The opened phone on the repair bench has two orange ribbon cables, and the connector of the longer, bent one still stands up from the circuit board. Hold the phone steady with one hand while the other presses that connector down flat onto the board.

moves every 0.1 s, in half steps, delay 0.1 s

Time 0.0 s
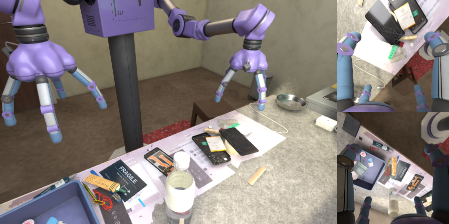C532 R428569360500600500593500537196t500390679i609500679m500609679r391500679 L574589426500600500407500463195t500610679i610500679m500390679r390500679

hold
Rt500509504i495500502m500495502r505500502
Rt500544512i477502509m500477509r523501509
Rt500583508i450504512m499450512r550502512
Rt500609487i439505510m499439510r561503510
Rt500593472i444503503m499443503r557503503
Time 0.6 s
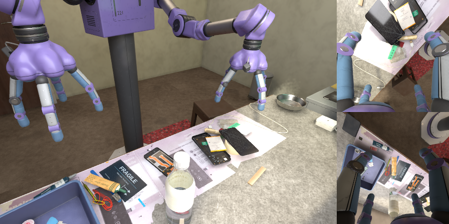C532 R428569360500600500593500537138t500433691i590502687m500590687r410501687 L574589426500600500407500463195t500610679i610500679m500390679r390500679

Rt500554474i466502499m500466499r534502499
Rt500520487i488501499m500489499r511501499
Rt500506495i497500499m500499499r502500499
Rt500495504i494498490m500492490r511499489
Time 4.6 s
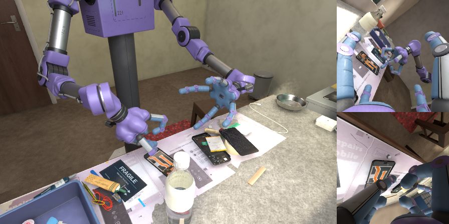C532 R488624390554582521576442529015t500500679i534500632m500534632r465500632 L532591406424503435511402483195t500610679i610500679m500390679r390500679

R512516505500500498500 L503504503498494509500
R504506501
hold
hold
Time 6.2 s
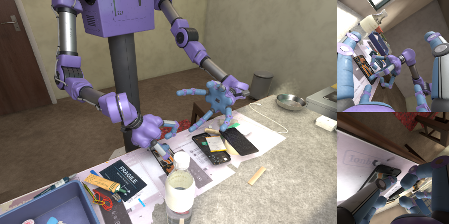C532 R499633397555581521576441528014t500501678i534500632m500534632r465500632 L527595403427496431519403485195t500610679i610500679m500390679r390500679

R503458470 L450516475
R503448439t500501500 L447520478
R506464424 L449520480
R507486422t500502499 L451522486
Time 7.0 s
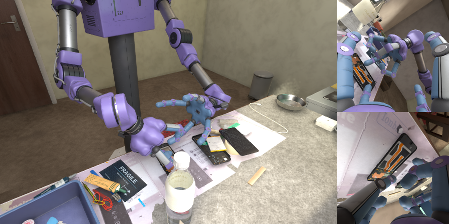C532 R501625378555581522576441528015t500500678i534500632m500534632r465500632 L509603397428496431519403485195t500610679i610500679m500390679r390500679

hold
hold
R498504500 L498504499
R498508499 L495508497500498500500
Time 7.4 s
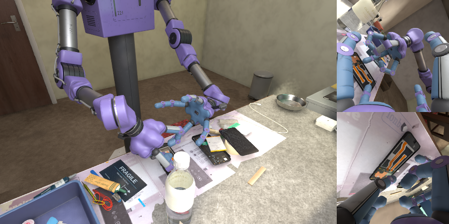C532 R501626377555581521576441528015t500500678i534500632m500534632r465500632 L509604397428496431519403485195t500610679i610500679m500390679r390500679

R497510497 L496512499500496502500
R497510497 L499516502500496500500
R497510497 L503516503500496500500
R497510497 L502514501500496500500
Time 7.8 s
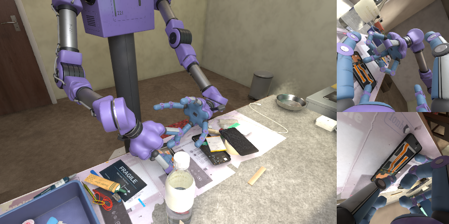C532 R501627376555581521576441528015t500500678i534500632m500534632r465500632 L508606397429496429520403486195t500610679i610500679m500390679r390500679

L500510502
L500506500500498500500
Lm502494498
Lm503492497
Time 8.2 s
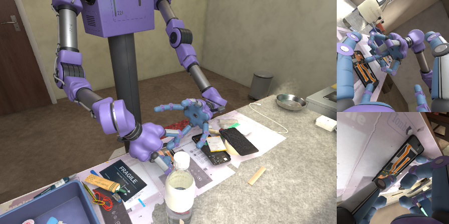C532 R500629376555581521576441528015t500500678i534500632m500534632r465500632 L509608397431496428521403486195t500610679i610500679m498395681r390500679

R500502500 Lm503491497
R501506498 Lm504490496
R503512497 Lm504489496
R505514495 L497502503m504489496
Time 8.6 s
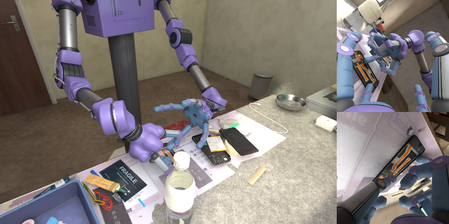C532 R500629376555581521576441528015t500500678i534500632m500534632r465500632 L509608397431496428521403486195t500610679i610500679m498395681r390500679

R503516495 Lm504488495
R501516496 Lm504487495
R499518496t500499501
R500516498 Lm504486494
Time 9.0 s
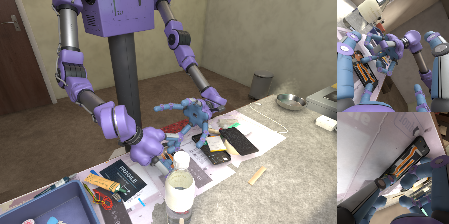C532 R501633375555581521576441529014t500501678i534500632m500534632r465500632 L509608397431496428521403486195t500610679i610500679m499394680r390500679

R498516499 Lm504486494
R500512500t500495503 Lm504485493
Rt500492504
Rt500491505 Lm504484493
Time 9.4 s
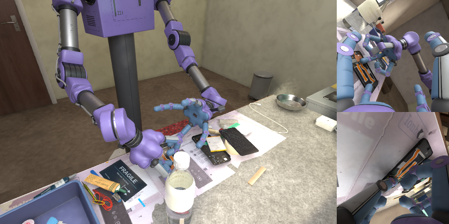C532 R500634375555581521575441529008t500506675i534500632m500534632r465500632 L509607397431496428521403486195t500610679i610500679m500393680r390500679

Rt500490506
R500504502t500489506 Lm504483493
R500492502t500487507 Lm504483492
R500476500t500488506 Lm504483492
R498456500t500488506 Lm504482492
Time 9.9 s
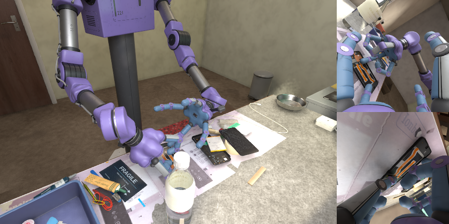C532 R501632375555581521576441529017t500497680i534500632m500534632r465500632 L509607397431495428521403486195t500610679i610500679m500393680r390500679

R496438499t500496502 L498502500500502498500
R485426500t500504498 L493480496500508498500m504481492
R471422499t500507497 L493456489500512498500m503482492
R457430501t500506497 L522438490500510498500
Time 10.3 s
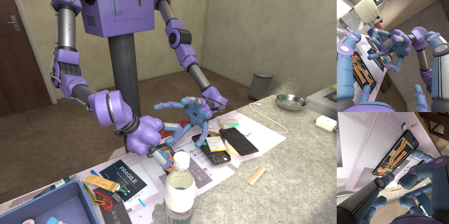C532 R498619375555581520576441528019t500495681i534500632m500534632r465500632 L508604396429495430521403485195t500610679i610500679m503382676r390500679

R449442501 L555434498m498505502
R456460499 L567444506m497513506
R467474500 L556458510m497514506
R484488500 L533474506m498509504
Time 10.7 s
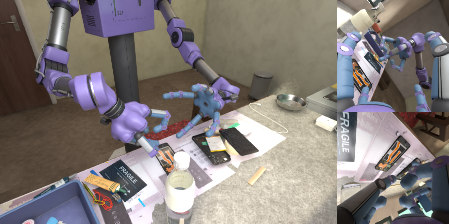C532 R489608375555581520576441528015t500500679i534500632m500534632r465500632 L518592396426496432519403484195t500610679i610500679m501383676r390500679

L511492503
L498500500m500502501
hold
hold
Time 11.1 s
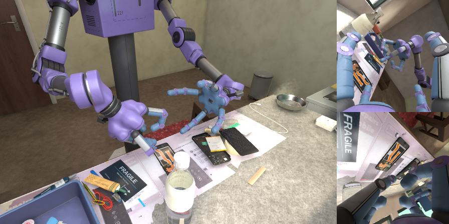C532 R488607375555581521576441528015t500500679i534500632m500534632r465500632 L521590397426496432520403485195t500610679i610500679m500390679r390500679

hold
hold
hold
hold
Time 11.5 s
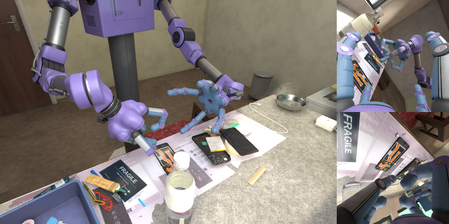C532 R488607375555581521576441528015t500500679i534500632m500534632r465500632 L521590397426496432520403485195t500610679i610500679m500390679r390500679

hold
hold
hold
hold
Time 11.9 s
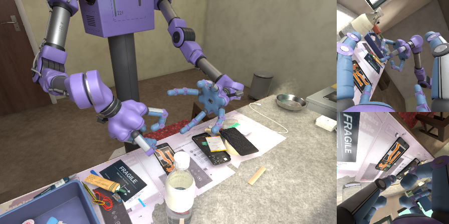C532 R488607375555581521576441528015t500500679i534500632m500534632r465500632 L521590397426496432520403485195t500610679i610500679m500390679r390500679

done
